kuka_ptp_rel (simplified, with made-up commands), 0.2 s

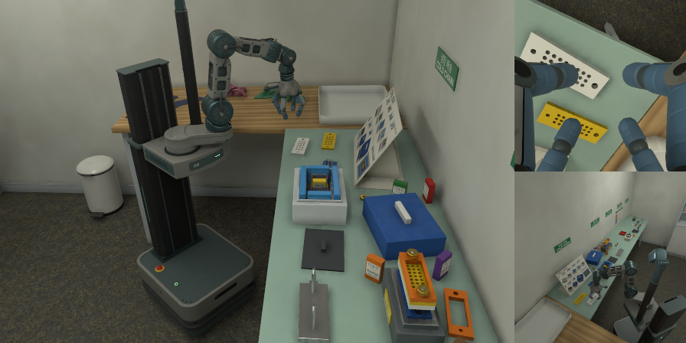R joints -53 -16 2 114 -4 60 -38, 268 452 1014, -1 8 -100, -35 93 8, 63, tips 0 -41 158, 42 0 158, 0 41 157, -42 0 158. Torso joints 592. Base. Camera 1506 -850 1789, -64 57 -52, 68 73 -5

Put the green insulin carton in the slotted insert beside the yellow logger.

PTP_REL {A1 -0.03, A2 -0.02, A3 -0.05, A4 0.03, A5 0.04, A6 0.01, A7 0.02}
GRIP(63.7)
SET_base({forward 37.2, left -1.0, turn_left -3.41})
